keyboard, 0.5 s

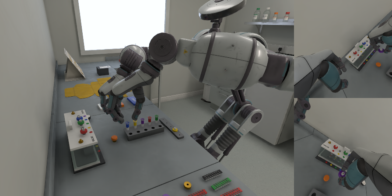R -165 386 744, 1 100 0, -91 1 -42, 11, tips 21 36 153, 23 79 155, 9 55 79. L -65 298 528, 0 100 0, 99 0 16, 26, tips 22 -35 153, 34 -81 155, 9 -81 155. Base. Camera 544, 0 40 92, 100 -1 0

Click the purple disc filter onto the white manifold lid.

R> a116 r30 s1 x11
